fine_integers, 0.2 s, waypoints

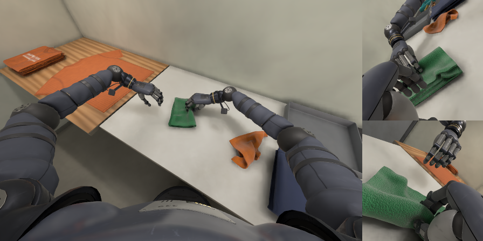R 582 -3 29, 1 44 -90, 1 90 44, 4, tips 17 44 121, 22 63 126, 4 62 125, -13 58 122, -28 59 109. L 558 196 87, -2 -31 -95, 7 95 -31, 50, tips 15 -14 125, 21 -79 126, 4 -80 126, -12 -80 122, -28 -82 110. Base. Head 6 54. Camera 123 7 563, 58 6 -81, 10 -100 0
58171,-316,2921,243,30553,7040,388,1731,4374,12125,2193,6308,12560,424,6215,12487,-1307,5767,12218,-2800,5860,10925,55850,19612,8697,-1187,-30928,4849,5018,1492,-1426,12467,2075,-7929,12553,385,-7959,12556,-1237,-8019,12154,-2765,-8167,10958,0,0,0,987,9482

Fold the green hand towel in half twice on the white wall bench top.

58188,-311,4403,253,30553,7042,0,1891,6858,10799,2023,4209,11747,462,5235,12071,-1294,5632,12175,-2794,5855,10927,55864,19610,8710,-1189,-30932,4849,4971,1485,-1464,12466,2077,-7911,12552,383,-7946,12555,-1240,-8002,12151,-2763,-8166,10958,1,0,-5,979,9483
